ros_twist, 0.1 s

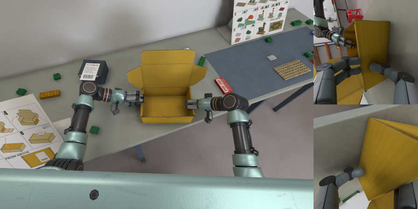R 505 -144 22, 39 56 -73, -31 83 47, 11, tips 0 -11 126, 12 19 127, -12 15 132. L 486 81 62, 8 -90 -44, 11 44 -89, 16, tips 0 17 129, 12 -17 131, -12 -16 131. Base. Head 2 60. Camera 116 1 683, 50 2 -87, 3 -100 0

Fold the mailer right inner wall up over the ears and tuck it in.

right_twist: {linear: {x: 0.011, y: 0.000, z: -0.025}, angular: {x: -0.33, y: -0.13, z: -0.19}}
right_gripper: {position: 0.000}
right_thumb: {thumb_x: 0.000, thumb_y: -0.012, thumb_z: 0.021}
right_index: {index_x: 0.000, index_y: 0.000, index_z: 0.000}
right_middle: {middle_x: 0.000, middle_y: 0.000, middle_z: 0.000}
left_twist: {linear: {x: -0.004, y: -0.001, z: 0.003}, angular: {x: 0.00, y: 0.00, z: 0.00}}
left_gripper: {position: 0.002}
left_thumb: {thumb_x: 0.000, thumb_y: 0.000, thumb_z: 0.000}
left_index: {index_x: 0.000, index_y: 0.000, index_z: 0.000}
left_middle: {middle_x: 0.000, middle_y: 0.000, middle_z: 0.000}
cmd_vel: {linear: {x: 0.000, y: 0.000}, angular: {z: 0.00}}
head: {pan: 0.00, tilt: 0.00}
